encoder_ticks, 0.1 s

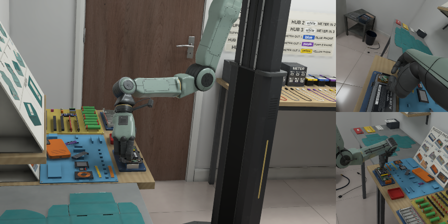R joints 0 9 83 34 -78 -59, 549 121 39, -11 4 -99, 54 84 -2, 0, tips 22 43 128, 24 70 131, 8 52 89, -14 48 80. Torso joints 779. Camera 1319 1510 705, -53 -80 -29, -85 53 9
2052,2152,2988,2432,1161,1380,0,22,43,128,24,70,131,8,52,89,-14,48,80,779

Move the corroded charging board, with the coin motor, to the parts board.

2054,2164,2971,2447,1117,1311,0,22,42,128,24,70,131,8,52,90,-14,48,80,779
